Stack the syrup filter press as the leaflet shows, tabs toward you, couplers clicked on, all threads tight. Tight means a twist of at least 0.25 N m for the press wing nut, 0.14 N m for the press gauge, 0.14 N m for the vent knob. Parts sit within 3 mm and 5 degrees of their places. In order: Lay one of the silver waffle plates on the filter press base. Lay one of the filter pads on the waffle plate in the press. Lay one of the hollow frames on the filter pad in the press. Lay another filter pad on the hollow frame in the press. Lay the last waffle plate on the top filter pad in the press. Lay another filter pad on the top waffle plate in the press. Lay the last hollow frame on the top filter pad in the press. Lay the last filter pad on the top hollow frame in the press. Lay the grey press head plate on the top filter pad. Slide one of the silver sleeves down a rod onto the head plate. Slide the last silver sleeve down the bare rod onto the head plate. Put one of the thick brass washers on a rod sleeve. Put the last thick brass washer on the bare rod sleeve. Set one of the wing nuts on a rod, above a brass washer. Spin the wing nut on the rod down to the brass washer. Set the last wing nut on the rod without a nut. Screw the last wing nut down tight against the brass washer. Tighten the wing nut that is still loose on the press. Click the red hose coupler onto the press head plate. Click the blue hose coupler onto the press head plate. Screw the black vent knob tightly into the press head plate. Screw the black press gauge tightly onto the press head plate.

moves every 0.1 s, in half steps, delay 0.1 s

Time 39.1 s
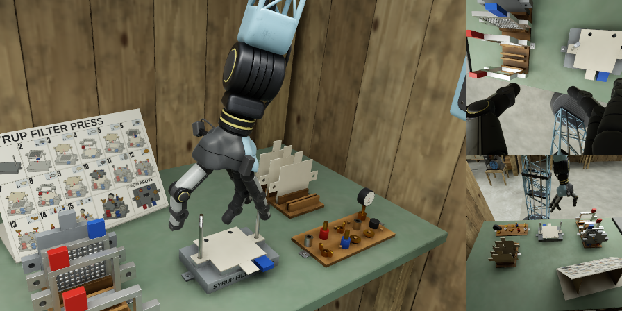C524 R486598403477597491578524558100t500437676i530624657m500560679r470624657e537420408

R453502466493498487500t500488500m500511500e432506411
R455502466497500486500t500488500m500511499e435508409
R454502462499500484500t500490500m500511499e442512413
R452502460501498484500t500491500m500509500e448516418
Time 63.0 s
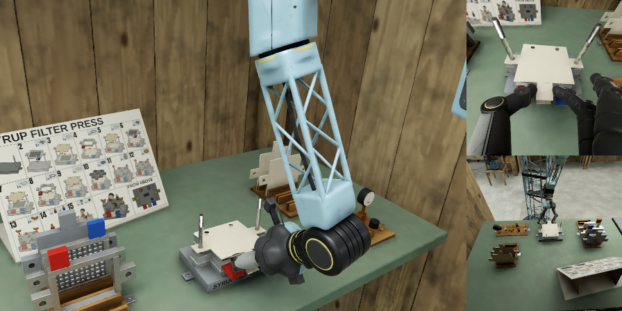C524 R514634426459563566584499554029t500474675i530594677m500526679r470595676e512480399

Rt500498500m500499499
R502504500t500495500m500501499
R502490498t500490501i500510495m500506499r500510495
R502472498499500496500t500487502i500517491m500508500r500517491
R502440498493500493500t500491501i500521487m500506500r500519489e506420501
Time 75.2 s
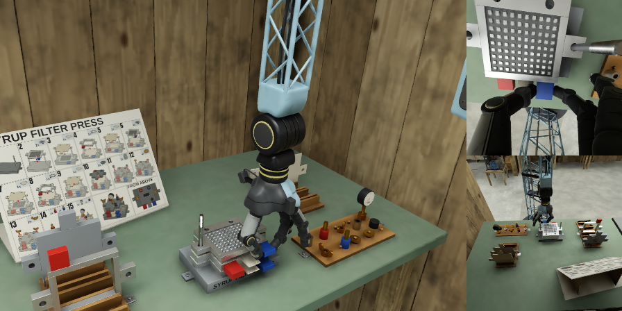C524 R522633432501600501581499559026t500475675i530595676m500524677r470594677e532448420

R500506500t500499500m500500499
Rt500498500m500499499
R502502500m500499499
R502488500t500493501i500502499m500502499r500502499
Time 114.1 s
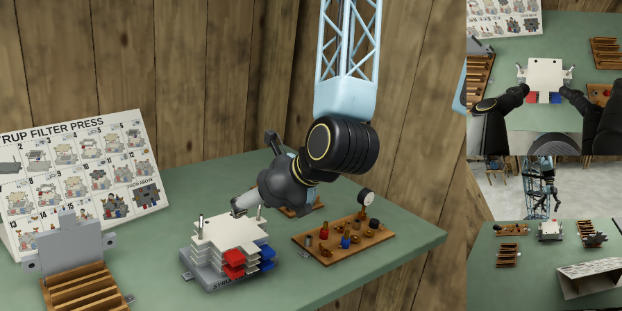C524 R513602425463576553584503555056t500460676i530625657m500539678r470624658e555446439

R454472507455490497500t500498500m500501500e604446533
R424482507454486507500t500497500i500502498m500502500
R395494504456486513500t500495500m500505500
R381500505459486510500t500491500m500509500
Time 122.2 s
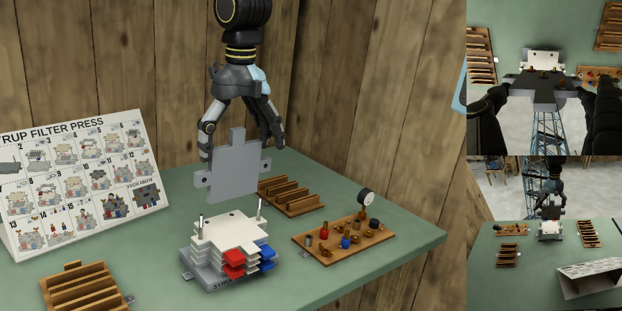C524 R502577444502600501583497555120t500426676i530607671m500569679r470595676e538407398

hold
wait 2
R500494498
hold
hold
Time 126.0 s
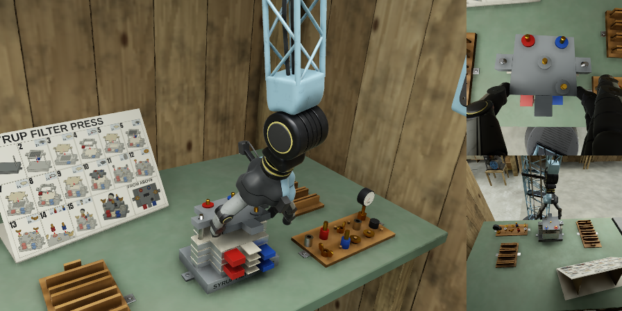C524 R510617432478590539585498553120t500426676i530607671m500569679r470595676e519437397

R502534498
R501524496
R504520497
R504512497
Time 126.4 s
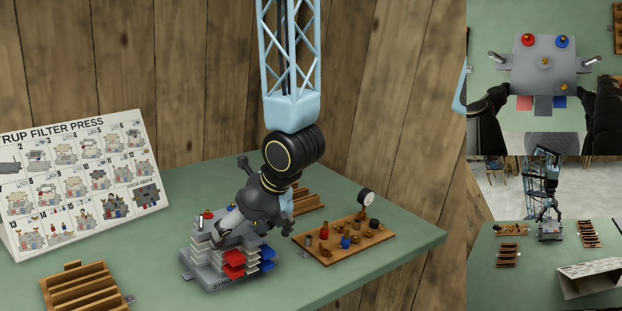C524 R510625432478590538585498553120t500426676i530607671m500569679r470595676e517446399

hold
R502498498
hold
hold
hold
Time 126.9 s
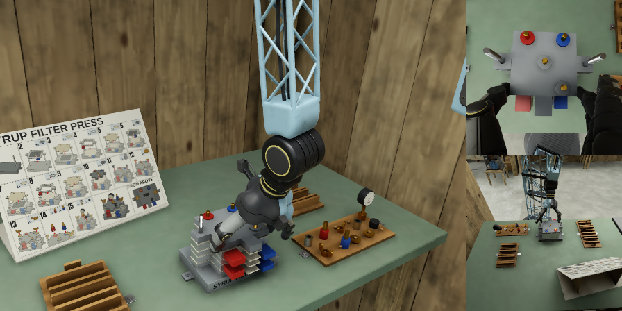C524 R511625432478590538585498553120t500426676i530607671m500570679r470595676e517447399

R500502500t500523502m500467500
Rt500507501m500490501
R500500500t500499500m500501500
hold
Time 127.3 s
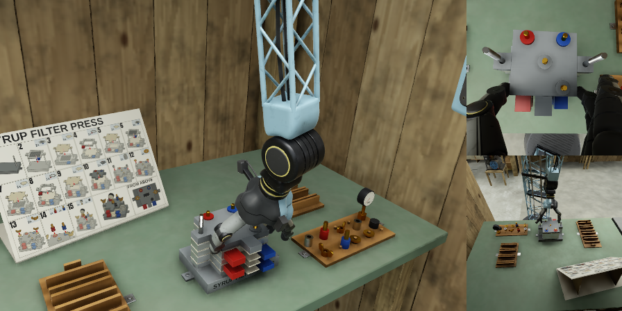C524 R510626432478590538585498553122t500425676i530607671m500571679r470595676e516448399

Rt500499500
R502496500m500500501
R502482500t500498501m500502501
R502464500i500516487m500495500r500529482
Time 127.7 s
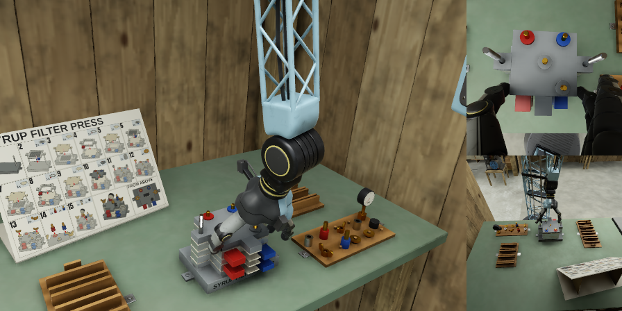C524 R511625432478590538585498553126t500423676i530607671m500573679r470595676e517447399

R500434500t500512503i500514489m500475501r500524486e515436485
R502412502t500517503i500507495m500469500r500508495e524412479
R509410506497496496500t500493499i500510492m500506499r500509493e534408485
R523424516495492493500t500491497m500515498e543420500
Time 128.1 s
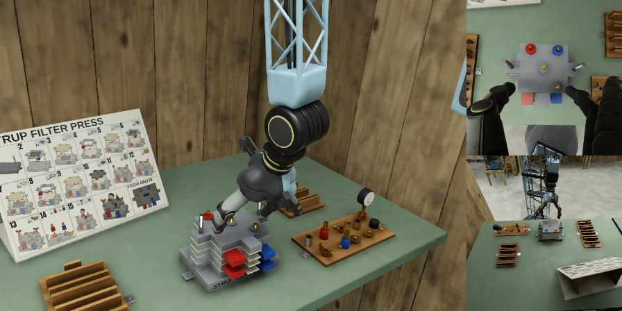C524 R511610432478590538584498554093t500432679i530617664m500549680r470615665e520435397

R545458534491486487500t500494497m500513498
R565494551486480482500t500505498m500498498
R578520558484474481500t500509499m500492499
R583528561482472481500t500510500m500490500
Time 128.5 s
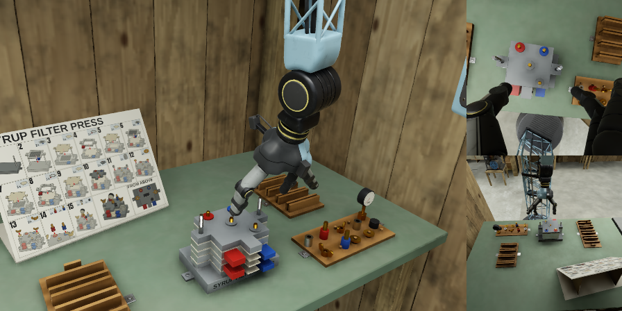C524 R521604439484594529577494564112t500427676i530625657m500562678r470623659e530423403

R583530559482472481500t500510500m500489500
R580530558480472481500t500510500m500489500
R578534554480472483500t500509500m500489500
R576538557481474485500t500509500m500489500
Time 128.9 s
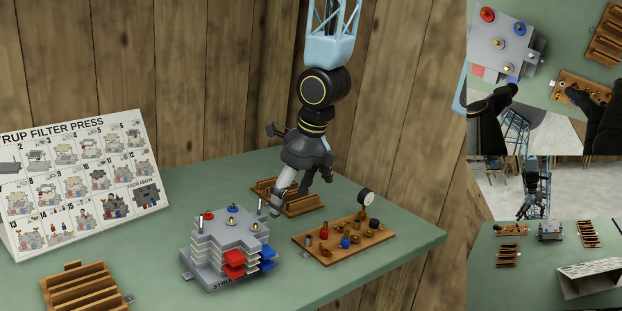C524 R539611451492599514560494579088t500438676i530625657m500549678r470623659e547426423

R573544553481476487500t500509500m500488500
R557560542486480490500t500509500m500488500
R538580527491486494500t500509500m500488500
R516574511495494497500t500510500m500490500
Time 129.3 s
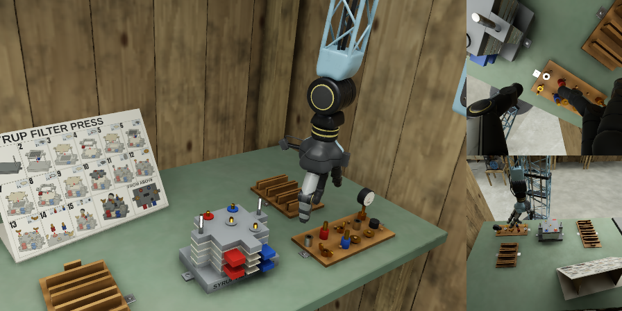C524 R552622461499600501546499589065t500447676i530625657m500535678r470623659e564436441

R505552503t500511500m500495500
R502526500t500512500m500497500
Rt500512500
R500500500t500512500
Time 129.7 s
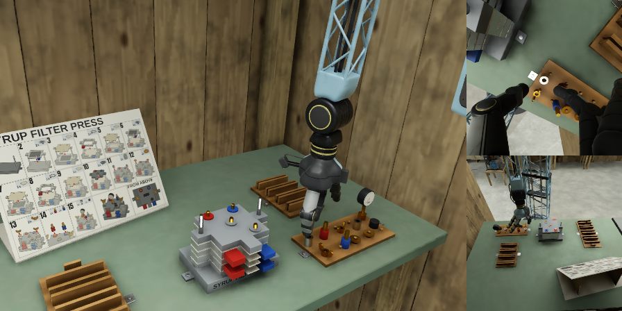C524 R554632462500600500545500590045t500460676i530625657m500528678r470623659e565448446

Rt500504499i500499501m500492498r500501499
Rt500501500i500499500m500499500r500502498
R500502500t500503500i500500499
R500512500t500504499i500500499m500498499
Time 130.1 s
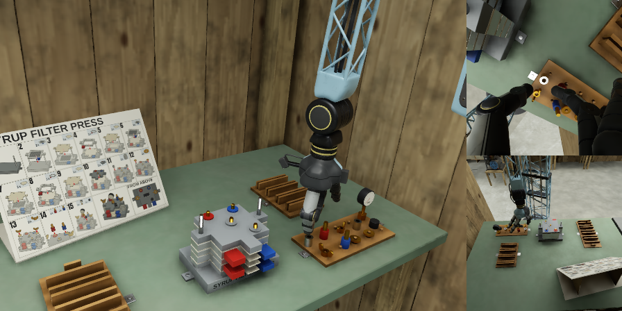C524 R554632462500600500545500589035t500466676i530623658m500524677r470622659e565448446

R500526500t500511497i500497503m500486495r500499501
R498542500t500502500i500501500m500502501r500503497
R500550500t500500501
R500544502m500509503
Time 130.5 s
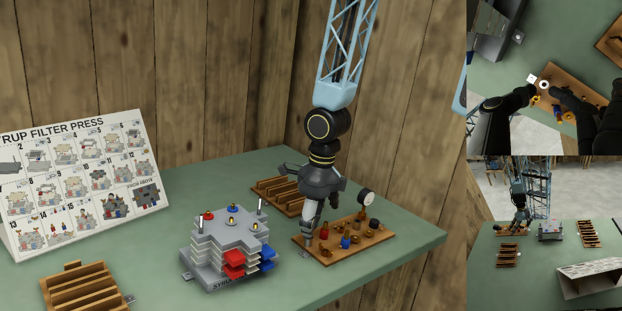C524 R554639462500600500545500590025t500472675i530624658m500521677r470622660e564453446

R500532500t500500501m500499501
R500518498t500504500m500495500
R500506498t500505500
R500500500t500505500m500494500
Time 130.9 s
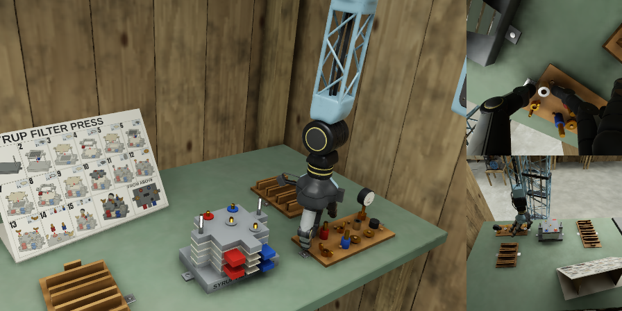C524 R554645462500600500545500589025t500474676i530625657m500522678r470621660e563460447

Rt500505500
Rt500505500
Rt500502500m500497499r500503497
Rt500506498i500497503m500489496r500501499
Rt500510496i500493506m500482492r500497503
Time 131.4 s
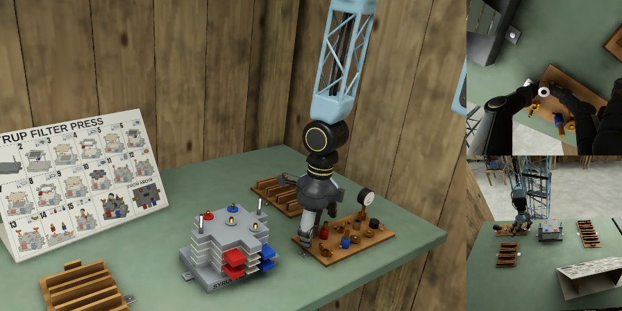C524 R554645462500600500545500589018t500478676i530625657m500519679r470621660e563460447

R500498500i500493506m500483493r500493505
R500484500t500510496i500492506m500484494r500492506
R500464500i500492506r500492506
R500436500i500492506r500492505
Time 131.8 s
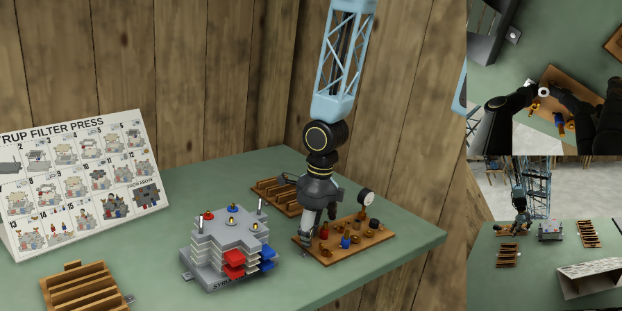C524 R554643462500600500545500589015t500479675i530616664m500517678r470613666e563457447

R502414500498498500500i500492505r500493504
R500394500i500492505r500496503
R500384500i500493504r500494503
R493382497500498500500t500509497i500493504r500495503
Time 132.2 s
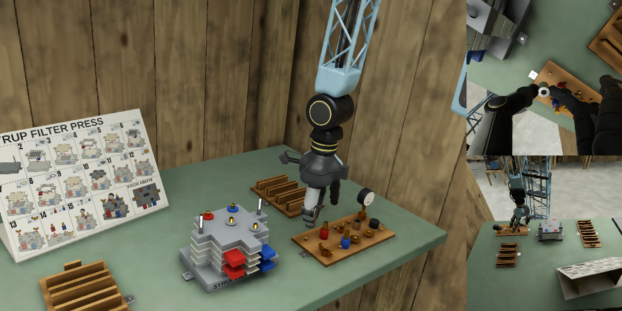C524 R553627462500600500544500590015t500479675i530607670m500517678r470606671e566443444

R482390493500492500500i500494503r500501499
R456412482498480498500
R429440471498468498500i500496502
R405470461498458498500i500496502m500485494
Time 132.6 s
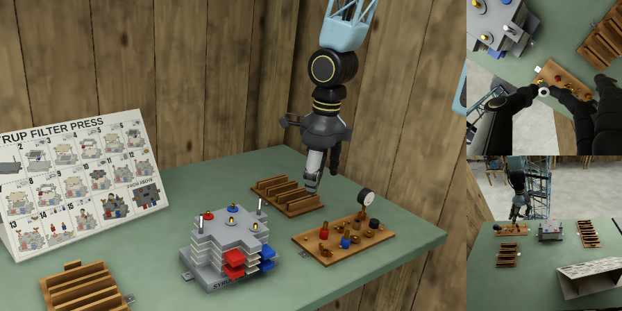C524 R549604460500600501538500593015t500479675i530600674m500517678r470601675e569422436

R392490456498452500500e452500473
R389498454500448500500e448510475
R391500454500448500500i500498500
R391500454500450500500
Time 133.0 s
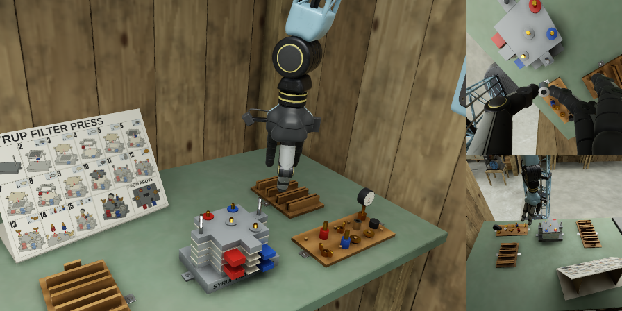C524 R527600451500600500504500600015t500479675i530596676m500517678r470602674e559420429

R391500454500452502500
R391498454500452502500
R398498455500452500500
R411502462500458500500
